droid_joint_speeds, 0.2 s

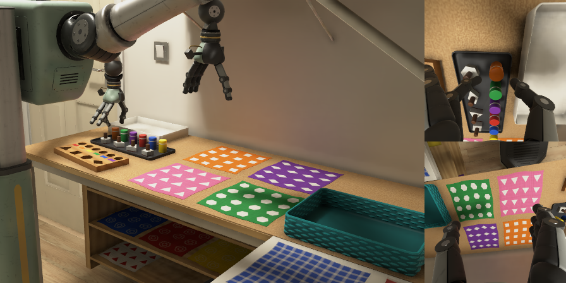R joints 162 64 -145 130 -84 28 53, 380 -363 1111, 0 0 -100, 1 100 0, 126, tips 0 -75 145, 23 74 147, 0 74 147, -23 74 147. L joints 95 42 -118 84 -67 6 -49, 574 317 862, 0 0 -100, 100 -1 0, 52, tips 0 37 145, 23 -103 129, 0 -33 147, -23 -103 129. Torso joints 756. Base. Camera -724 -1275 1373, 75 60 -28, 64 -77 3

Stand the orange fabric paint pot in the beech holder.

[0.00, 0.00, 0.00, 0.00, 0.00, 0.00, 0.00, 0.00, 0.000, 0.000, 0.000, 0.000, 0.000, 0.000, 0.000, 0.000, 0.000, 0.000, 0.000, 0.000, -0.07, -0.04, -0.01, -0.07, 0.06, -0.02, -0.02, 0.59, 0.000, 0.003, 0.000, 0.000, 0.000, 0.000, 0.000, -0.035, 0.000, 0.000, 0.000, 0.000, 0.000, 0.000, 0.000, 0.00]
